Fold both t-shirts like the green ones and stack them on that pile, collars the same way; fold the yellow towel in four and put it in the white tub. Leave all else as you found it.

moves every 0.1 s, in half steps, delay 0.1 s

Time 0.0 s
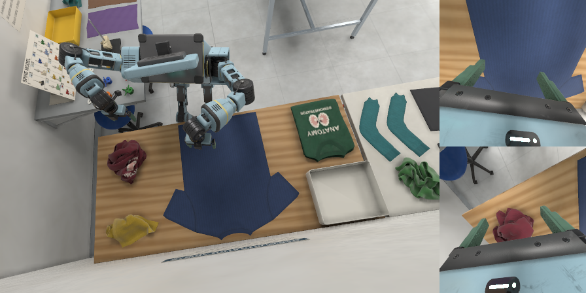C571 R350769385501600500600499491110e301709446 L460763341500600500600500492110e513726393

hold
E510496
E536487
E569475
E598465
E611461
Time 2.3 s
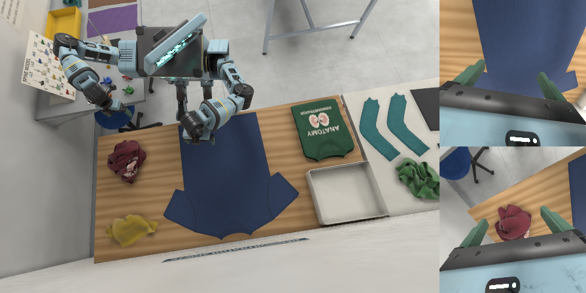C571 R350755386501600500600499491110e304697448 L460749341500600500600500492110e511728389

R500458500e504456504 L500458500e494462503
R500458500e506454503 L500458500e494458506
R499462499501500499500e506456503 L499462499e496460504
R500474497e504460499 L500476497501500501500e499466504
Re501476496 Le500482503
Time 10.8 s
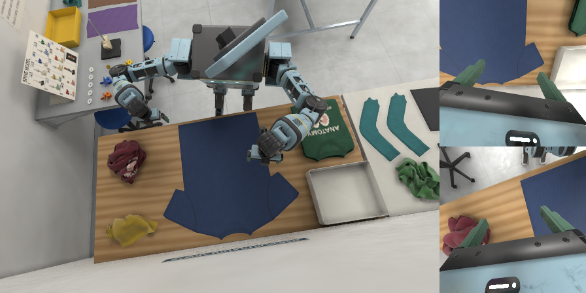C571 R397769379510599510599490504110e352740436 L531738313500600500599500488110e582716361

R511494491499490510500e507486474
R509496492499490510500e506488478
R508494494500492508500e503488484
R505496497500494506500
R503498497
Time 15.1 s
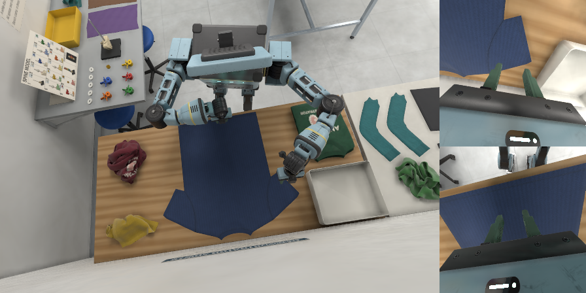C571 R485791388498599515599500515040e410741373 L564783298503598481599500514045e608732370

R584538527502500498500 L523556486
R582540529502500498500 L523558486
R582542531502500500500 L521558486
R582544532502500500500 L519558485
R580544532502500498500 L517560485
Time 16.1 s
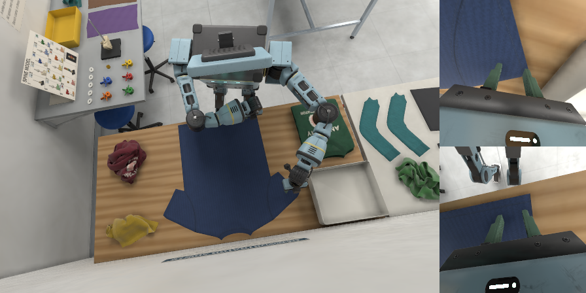C571 R525812404497598519599500515040e453754372 L574812290503598481599500515045e607746369

R500500500
hold
R500502502 L500502500
R503512508502498500500 L500514498
R507524513 L500524498500498502500
R505520510 L500520498
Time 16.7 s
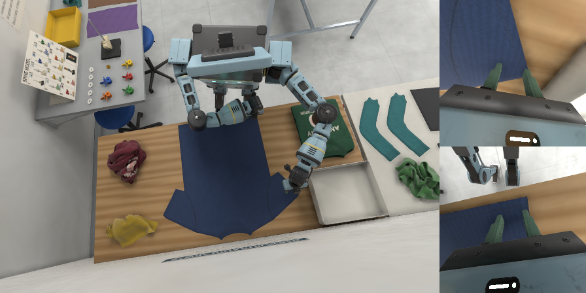C571 R526814405497598520599500515040e454755373 L574814290503598481599500515045e607747369

R502510504 L500512498
R500506502 L498506498
L500506498
hold
R500504500 L500506500
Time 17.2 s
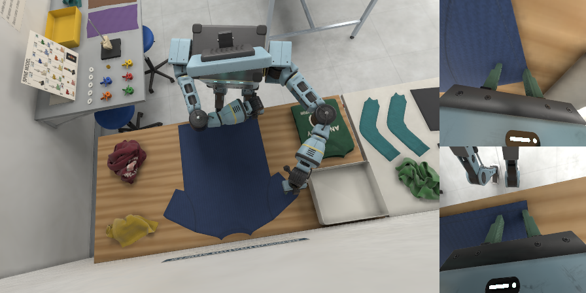C571 R527816406497598519599500515040e455757373 L574817290503598480599500516045e606749368

hold
L500508500
hold
L500506500
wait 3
R498506500502500500490 L498506500500500500490
R494504500502500500490 L494508500500500500490
R492504499500500500490 L490506499500500500490
R490506497500500500490 L488506499500500502490
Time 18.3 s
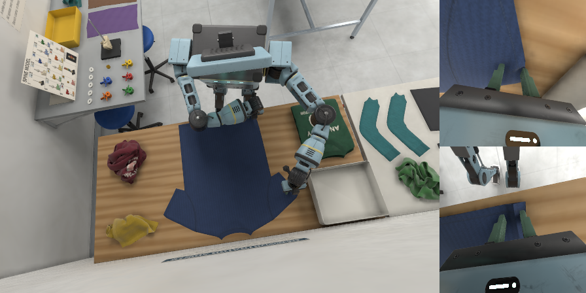C571 R526816406497598520599500516030e455757373 L574817290503598480599500516035e605749368

R488504497500500500490 L488508497500500502490
R488504497500500500490 L488508499500500500490
R488506497500500500491 L488508499500502500490
R490506497500502500495 L488508499500502500492
R490504497502502502495 L490508499502500500493
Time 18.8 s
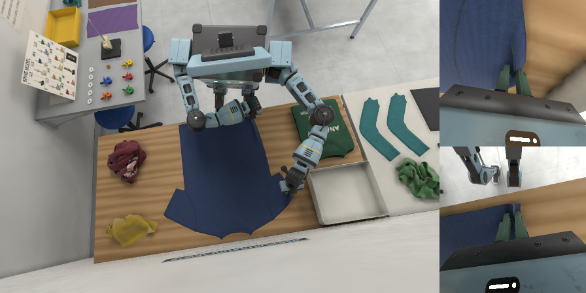C571 R524816406497598520599500516005e453757373 L571817289503598480599500515008e604749367

L494508500502500500495
R498506498500500500500
R498506500
R498506500500500500490 L500506500
R498504498
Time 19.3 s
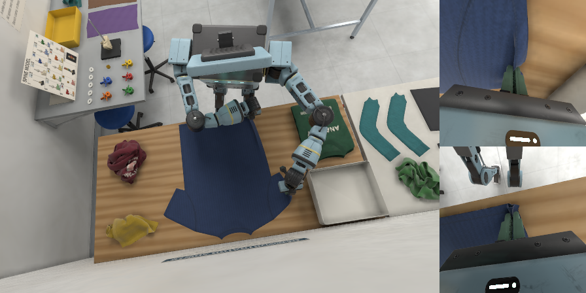C571 R523816406497598520599500515004e452757372 L570817289503598480599500515003e603749367

hold
hold
hold
R498496498 L498488500498500500500
R496488498 L496464500496500500500
R494478498 L490438499494500500500
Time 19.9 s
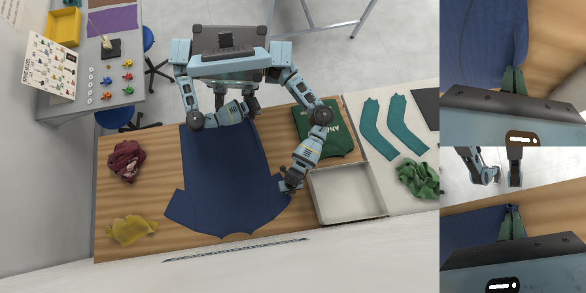C571 R523816405497598520599500515004e451757372 L569815289503598479599500515003e604749367

R492472499 L480426498494500500500
R488470499 L470422496492500499500
R486472497500500498500 L460426495492500499500e489464491
R482474497 L450432494494500500500
R480476496500500498500 L442438491494500500500
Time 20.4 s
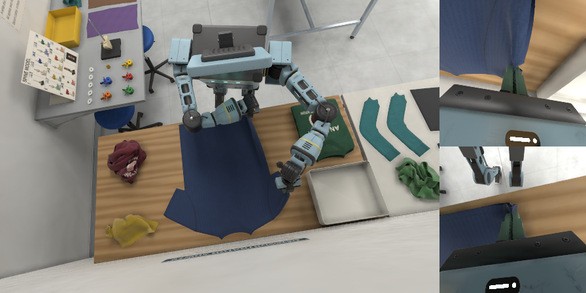C571 R520808405498598520599499515004e449753371 L562795288504596473599501515003e604741367

R476478496500500498500 L437446491492500501500
R476482498502500496500 L431452491492500501500
R474484496 L427460488492500499500
R472486496500500498500 L423466488492500499500e451480480
R472490496500500496500 L421474488494500502500e445480480
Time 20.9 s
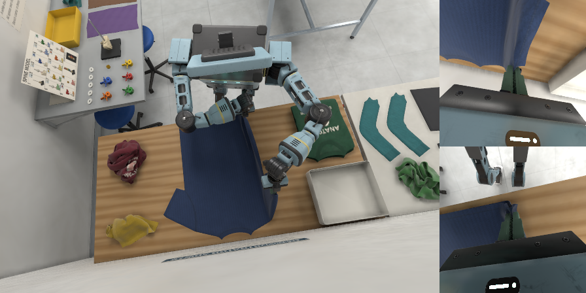C571 R514803404500598520599496515004e441751370 L543782285503594466599502515003e594735362

R470492496502500494500 L419480488494500502500
R470496496 L417490487492500501500
R470500496500498496500 L417500487492500501500
R470500496500500494500 L419504488492500503500
R470502498500500494500 L419510488492500503500
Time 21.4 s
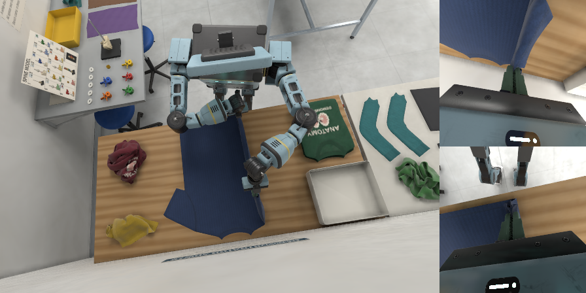C571 R506801402505598521598492515004e430751370 L521778282502592460599504515003e578733356

R470506498502500494500 L419518488492500501500e435504491
R472510496502500494500 L421526488492500501500
R472512494501500492500 L423534490492500503500
R474514496501500492500 L429542490492500503500
R476518496503500492500 L435548489492500503500
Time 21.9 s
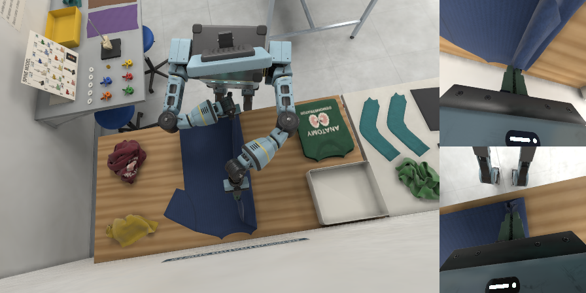C571 R498804401511597522598485515004e418754372 L499785278500588453599508515003e560736354

R478522496503500492500 L439556489492500503500
R482524499501500490500 L446562492490500503500
R484526499501500488500 L454568494490498505500
R488526499501500488500 L466574495492498505500e467538507
R492526499503498490500 L476576496492500505500e475536506
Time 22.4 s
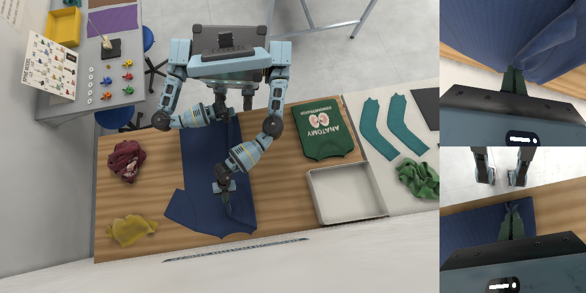C571 R492810401520595523596476514004e407760376 L484802276498584446598512515003e545746355

R496522500501500492500 L486560497492500503500
R498518500500500494500 L494544500
R500508500500500496500 L498522500498500502500
hold
R500502500
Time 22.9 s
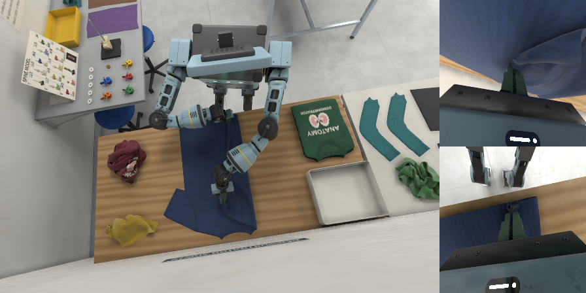C571 R491814400525594524594471514004e401764379 L482814276496581442598515515003e541753356

R500502500
R500500500500500500532 L500502500500500500533
R500500500
hold
hold
hold
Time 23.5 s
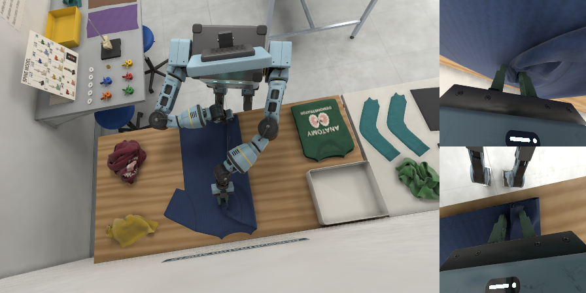C571 R491814401525594524595471514035e401764379 L482814276496581442598515514035e542753356

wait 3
R498500500
R490500499 L492498499
R482498497500500502500 L484498499500498502500
R470498496500500506500e482482503 L474498496498498504500
R462498493499500508500 L468498494493498508500
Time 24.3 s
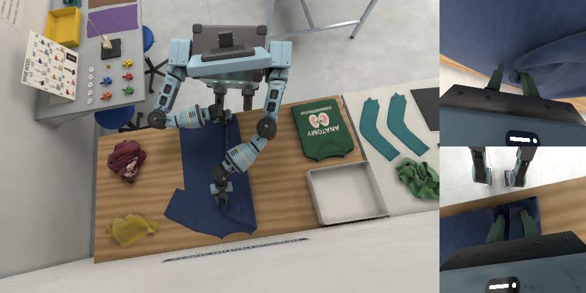C571 R489814400524594524595472514036e399764380 L480814275496581442597516515036e540753357

R460500493499500510500 L460498495493500509500
R460500495499500510500 L460498495493500508500
R466500495499500508500 L466500495494500506500
R476500496500500506500 L476502498496500504500
R488500497 L488502499498500504500
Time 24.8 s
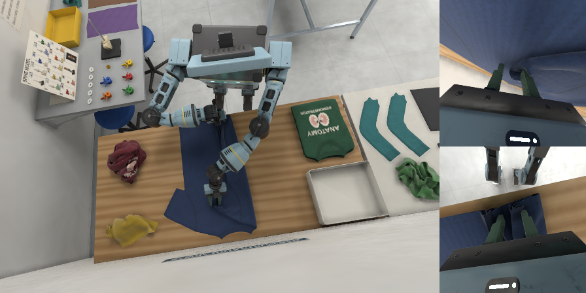C571 R479814399517596523597479515036e393760382 L470813274491577437596523515036e531755359

L496500500
R500502500
hold
hold
R494482498498500504500 L498484504
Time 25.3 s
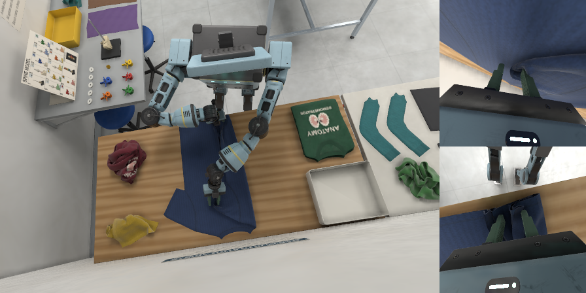C571 R478814398516596523597480515036e392760382 L469813274490577437596525515036e530756360

R486462495497500508500 L495466512
R478448494497500512500 L492450519
R471442492497502516500 L494442524e523460486
R465444487495502512500 L502444528504500496500
R463450485496500506500 L507452533508500495500
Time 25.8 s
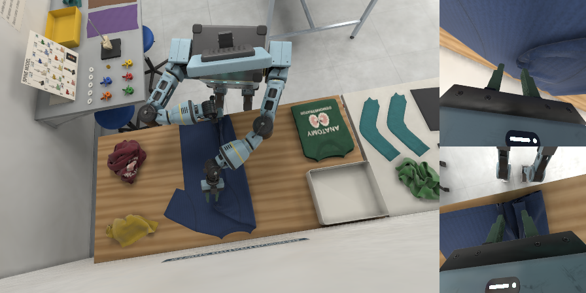C571 R473802397507598520598490515036e392751381 L468802278490577437596524514036e535750357

R461456483496500502500 L511458533510500495500
R459456481496500502500 L515456533510502495500
R457456481496500502500 L521458534510502495500
R455456480494500504500 L525458534510500495500
R452458478494500504500 L529458536510500495500e535468495
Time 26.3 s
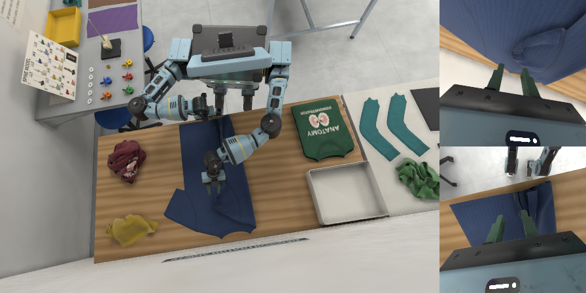C571 R461790392506599516599492515036e383742386 L472790288493583444597518516036e543741355

R450460476496500502500 L533460537510502495500e544466497
R446462474496500502500 L541462537510502495500e548468498
R444464472496500504500 L545464540510500495500
R440464471494500504500 L549464540510500495500
R438466469e464482545 L555468540510502495500
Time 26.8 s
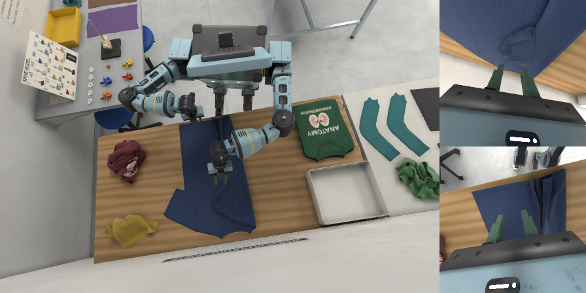C571 R447779385504599511599495515036e372736396 L483779298497588452598512516036e554733354

R436470467496500502500 L561470541510502495500
R434472467494502504500 L565472541510500495500
R431476464494502504500 L569476544510500495500
R427478462494500504500 L575478544510500495500
R423480460 L581480544510500495500e575484518
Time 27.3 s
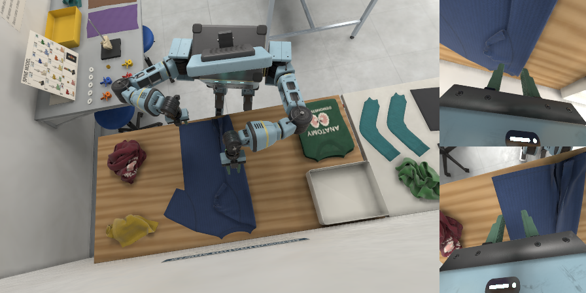C571 R428771376502600505599497515036e363734409 L500771310500592460599506516036e571728355

R421484460496500502500 L585484547512502495500e577486522
R419488458494500502500 L590488549512502495500e580490528
R419492458494500504500 L591490547510500495500
R432496467 L577496538508500497500
R454498476498500502500 L554498526506500498500
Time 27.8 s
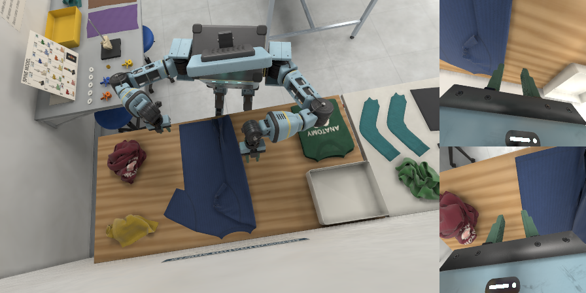C571 R407768365501600501599499515036e358735418 L524767323504595469599501515036e592725362

R477500486 L529500512504500498500
hold
L500502500
hold
hold
hold
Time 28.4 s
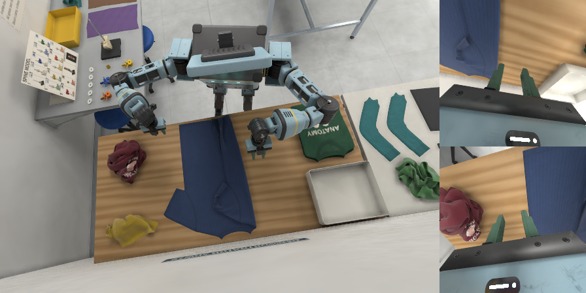C571 R402768362500600500599500515036e357735420 L529767325505596471599500515036e599726365

B500499501
B500496504
B500491509
R498500500 B500487515
B501483520
R498500500 B501479524
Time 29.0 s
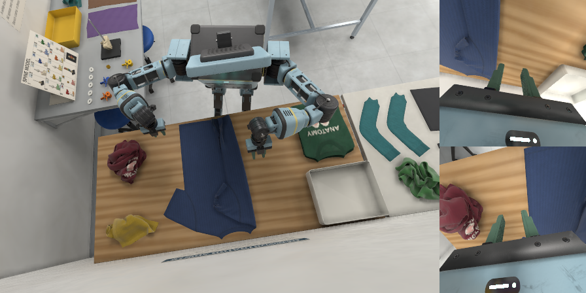C571 R402767360500600500598500518036e355735417 L529767327505596471598500517036e598726368

B501475528
B501472531
B501469534
B501466537
B501465540
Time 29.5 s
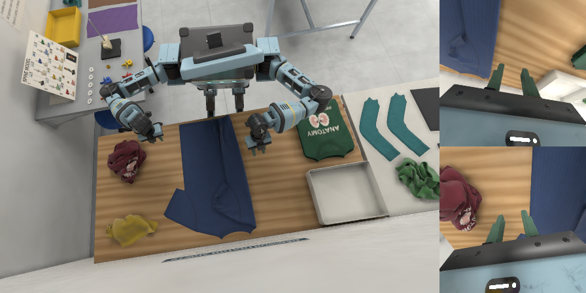C571 R399767351500600500596500528036e347735402 L530767332509596472596500528036e594726380

B502464541
B502463542
B502462542
B502462542
B502463541
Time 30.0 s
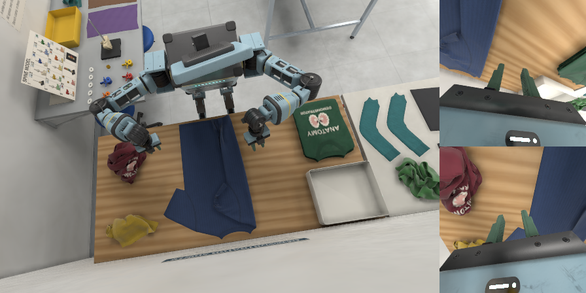C571 R398767338500600500590500543036e338735380 L530767339513596473590500543036e585726397

B502465539
B501467537
B501470535
B501472532
B501475528
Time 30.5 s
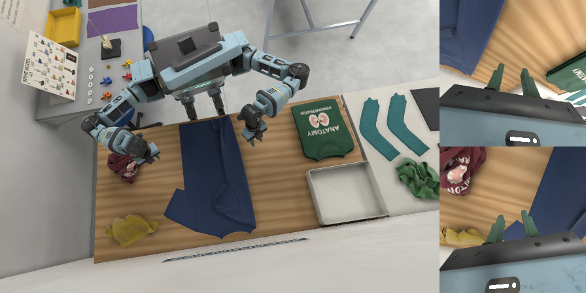C571 R398767325500600500583500556036e333735358 L528767345517596476583500556036e575726411

B501479524
B501483520
B500486515
B500491510
B500496505
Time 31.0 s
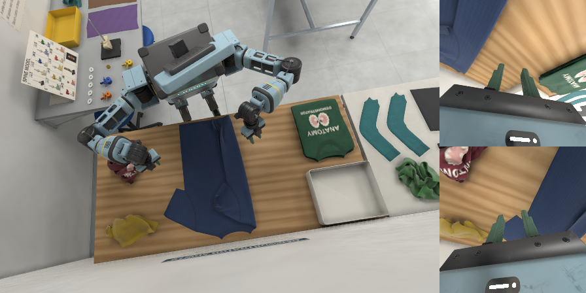C571 R399767317500600500578500563036e331735345 L527768349519596477578500562036e568726419

hold
hold
hold
hold
E496500
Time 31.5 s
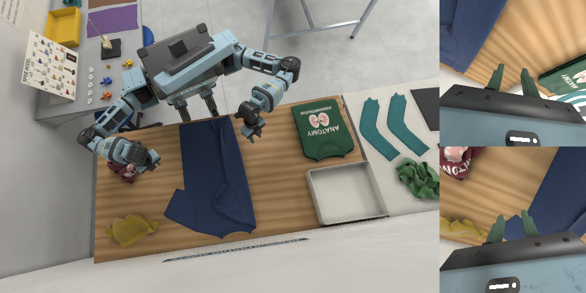C571 R400767317500600500577500563036e331735344 L527767350519596477578500563036e567726419

E479500
E452500
E429500
E425500
E445500
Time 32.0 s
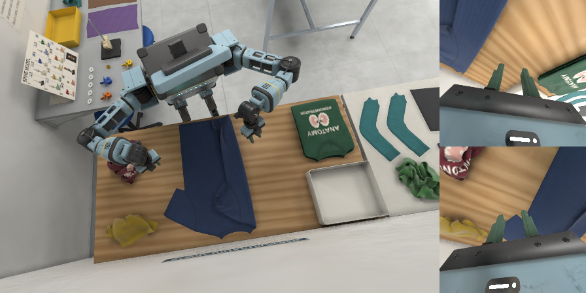C571 R399767317500600500577500563036e331735344 L527767350519596477578500563036e567726419

hold
hold
hold
hold
hold
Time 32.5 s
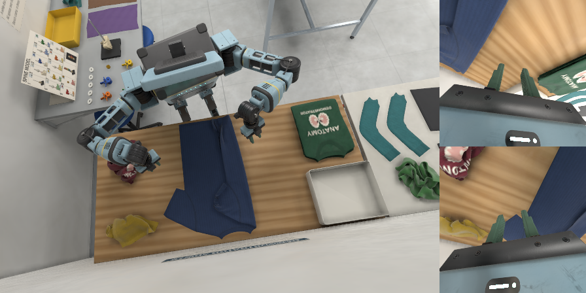C571 R399767317500600500577500563036e331735344 L527767350519596477578500563036e567726419

hold
R503500488498504499503 L487508519504504501473
R507502473496510499500 L468516541507510504500
R508506461495516497500 L454526562509516505500
R509510453493520496500 L447532575513518506500
R510514449492520498500 L444536576515520506500e505512505
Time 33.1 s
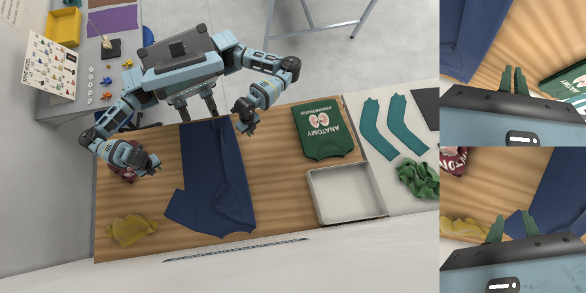C571 R401768310502600497583500556039e333735342 L520772360515597481583498556008e568727421

R512518449492520498500 L445538572515520506500e503508503
R512522449493520496500 L448540569515520506500
R509524451493520496500 L451538566514520508500
R509530453493520496500 L456540563514520508500
R509532453493522496500 L460542558517520507500
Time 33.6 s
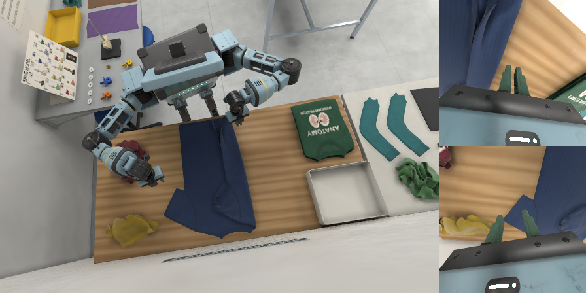C571 R403774296503600490592501539039e337738339 L506782379506599492592497539008e569731421

R509534453492522498500e515506492 L461542552515522506500
R507536452490520497500 L464542548515522506500
R507536452491520495500 L470542544515520506500
R508538455493520496500 L475544539515518506500
R508542456494514498500 L479544534511514505500
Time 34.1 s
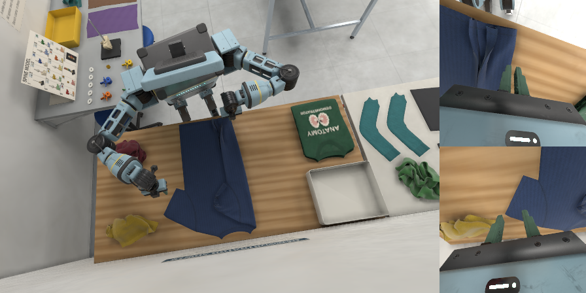C571 R405784283503598483598500520039e341740337 L496793392501600506598498520008e568738418

R505546458496508499500 L480544528505510503500e498524493
R505554460498504499500 L483546526e494522492
R505562460 L484548523
R505572460 L487552517502500501500
R506574462 L490550514
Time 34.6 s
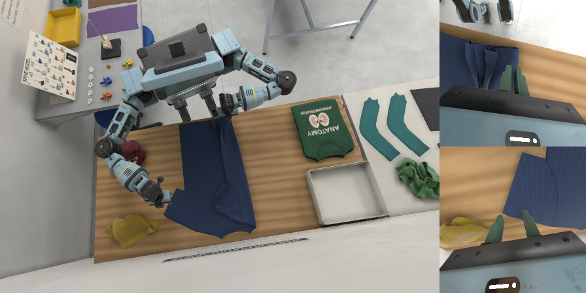C571 R407799272502598481599500514039e348746334 L491806400499600510599500514008e566746416

R504562470e522520494 L495540511
R501542482e516510496 L496526507
R500520492 L499514502
L500504500
R500502500
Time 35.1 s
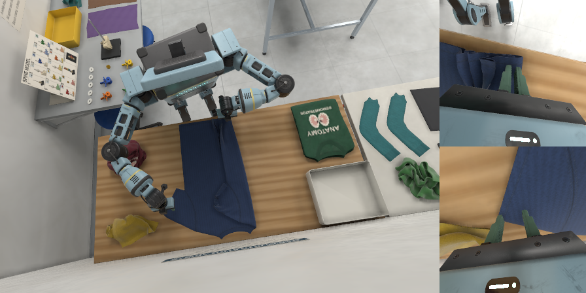C571 R407811266502598481599500514039e353751332 L490814402499599510599500514008e565752415

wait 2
L500500500
L500502500
hold
L500502500
L500504500
hold
